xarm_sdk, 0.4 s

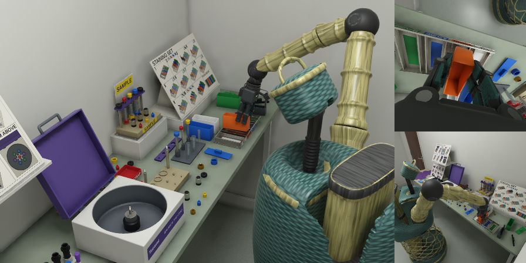R 659 -355 895, 12 21 -97, -39 91 15, 43. Base. Camera -598 977 1922, 66 -55 -52, -65 -76 -2
arm.set_servo_cartesian([658.7, -355.0, 895.0, 171.4, 10.8, -158.5])
arm.set_gripper_position(323)
base.move(0.0, 0.0, 0.0)

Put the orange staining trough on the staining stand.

arm.set_servo_cartesian([661.2, -354.9, 888.6, 171.4, 10.8, -158.5])
arm.set_gripper_position(279)
base.move(-0.1, 0.0, 0.0)
